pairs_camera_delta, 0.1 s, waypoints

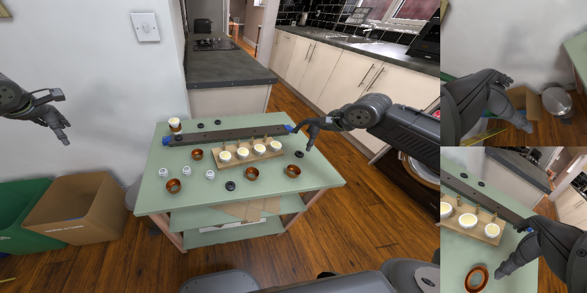R 299 -26 540, -21 73 66, -9 -68 73, 81, tips 13 -11 103, 20 89 104, 5 90 105, -8 34 56, -18 32 51. L -447 -40 424, 0 71 70, 61 56 -57, 81, tips 13 10 103, 18 -89 104, 3 -90 105, -11 -90 102, -24 -88 86. Base. Head -9 44. Camera 491, 0 -71 -70

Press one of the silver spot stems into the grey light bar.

R: position x=-101 y=-55 z=+35 rotation rx=+0.0 ry=+1.2 rz=-5.6 thumb thumb_x=+0 thumb_y=+0 thumb_z=+0 index index_x=+0 index_y=+0 index_z=+0 middle middle_x=+0 middle_y=+0 middle_z=+0 ring ring_x=+0 ring_y=+0 ring_z=+0 little little_x=+0 little_y=+0 little_z=+0 | L: position x=-1 y=+0 z=+0 rotation rx=+0.0 ry=+0.1 rz=-0.1 | base forward=+0 left=+0 turn_left=+0.0 | head pan=-0.1 tilt=+0.0
